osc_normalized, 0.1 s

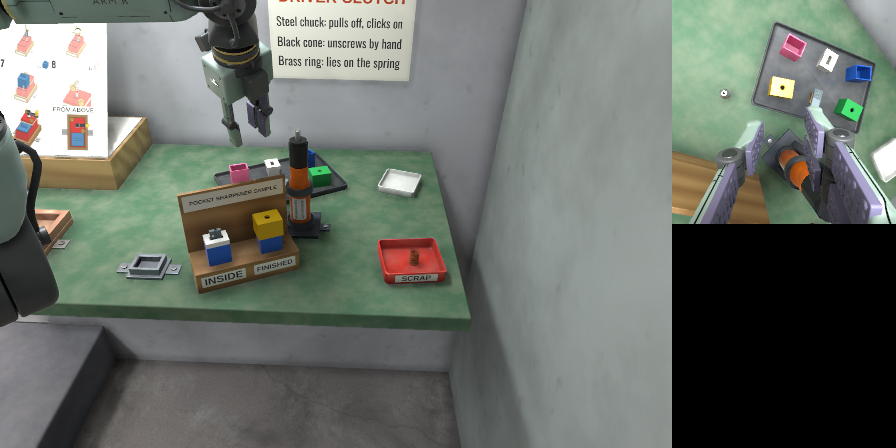R 692 127 943, 30 24 -92, 94 -24 24, 35. Base. Camera 131 -399 1290, 69 44 -58, 54 -84 1

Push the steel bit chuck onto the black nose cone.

[-0.021, 0.027, -0.020, 0.043, -0.023, -0.101, 0.42, 0.000, 0.000, 0.000]
